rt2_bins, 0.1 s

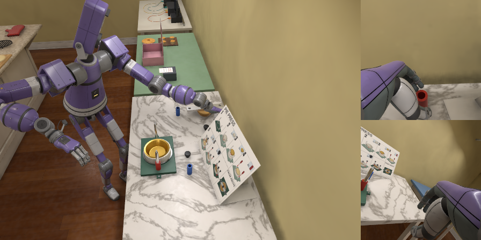R 452 -356 1068, 42 6 -91, 90 12 42, 40, tips 15 20 124, 21 74 126, 4 74 125, -13 74 121. L 739 395 902, 46 -21 -86, -48 -88 -5, 46, tips 15 -16 124, 21 -77 126, 4 -77 125, -13 -77 122. Base. Camera 1238 -618 1920, -48 58 -66, 77 63 -1

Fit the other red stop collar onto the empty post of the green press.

0 128 128 128 128 128 128 150 128 128 128 128 128 128 128 128 128 128 128 128 128 128 128 128 128 128 183 128 125 128 128 132 128 128 132 128 128 132 128 128 128 128
